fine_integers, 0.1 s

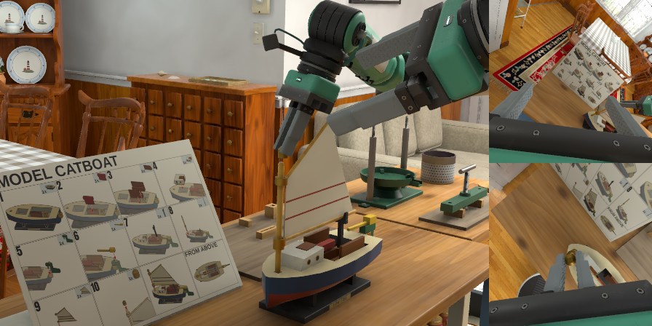R 588 -98 301, 35 20 -92, 51 -86 0, 16. L 467 319 449, 83 -36 -43, -17 -89 43, 110. Camera 450 995 527, 18 -96 -23, -98 -19 2
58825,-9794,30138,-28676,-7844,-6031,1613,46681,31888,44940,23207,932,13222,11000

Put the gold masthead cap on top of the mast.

59031,-9587,29649,-28636,-7819,-6112,0,46648,31880,44959,23202,919,13224,11000
